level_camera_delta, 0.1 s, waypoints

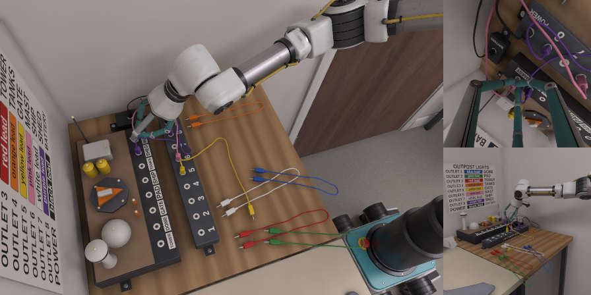R -186 723 460, -54 84 -3, 38 21 -90, 2, tips 0 -12 198, 1 0 197, -8 7 199. Base. Camera 802, 4 86 51, 100 -5 0

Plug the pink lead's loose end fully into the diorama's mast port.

R500505500501500500499t500511496i490495496m515489494 B500500500
